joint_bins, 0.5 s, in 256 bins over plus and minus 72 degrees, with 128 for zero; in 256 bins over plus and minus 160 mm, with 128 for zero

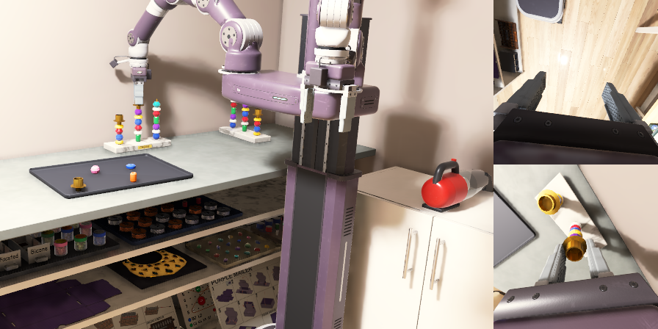R joints 85 49 20 66 0 45 123, 102 -681 180, 0 1 -100, -47 -88 -1, 36. L joints 34 7 23 114 0 38 -34, 324 364 309, 0 0 -100, 0 100 0, 94. Torso joints 873. Base. Camera 1281 1111 534, -67 -69 -26, -72 69 5

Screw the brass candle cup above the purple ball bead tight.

128 128 128 128 127 128 70 99 128 128 128 128 128 128 128 255 128 128 128 128
